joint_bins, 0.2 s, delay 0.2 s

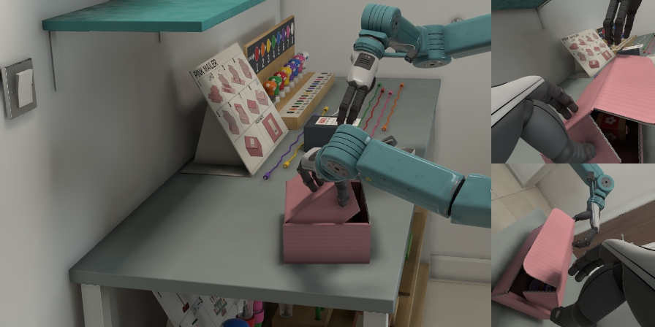R joints 73 35 -60 112 71 -70 -16, 483 -56 218, 28 -2 -96, 17 98 3, 54, tips 15 12 124, 21 81 125, 4 82 125. L joints 39 41 -27 92 92 -63 -19, 512 169 137, -12 -50 -86, -71 64 -28, 52, tips 15 -13 124, 21 -80 125, 4 -79 125. Torso joints 322. Base. Camera 418 1602 653, 16 -94 -30, -99 -16 -3

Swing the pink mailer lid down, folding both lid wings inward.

125 117 113 146 93 123 136 144 128 128 128 128 128 128 128 128 128 128 128 128 128 128 128 128 135 128 128 128 128 128 128 128 128 128 128 128 128 128
